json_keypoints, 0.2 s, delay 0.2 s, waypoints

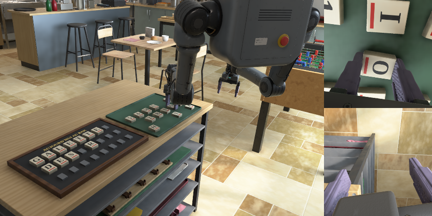R 509 -265 58, 7 0 -100, -67 -74 -5, 94. L 486 107 21, 0 0 -100, 84 55 0, 46. Base. Camera -928 718 688, 85 -33 -41, -34 -94 5
{"right": {"points": [499.9, -264.6, 178.1, 546.7, -222.7, 61.0, 470.4, -307.2, 55.7]}, "left": {"points": [485.4, 107.4, 140.6, 513.3, 125.4, 20.7, 458.3, 89.3, 20.5]}, "base": [0.0, 0.0, 0.000]}

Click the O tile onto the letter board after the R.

{"left": {"points": [481.6, 113.6, 166.2, 508.8, 130.4, 46.4, 456.3, 96.0, 46.1]}, "base": [-0.2, 0.3, 0.000]}
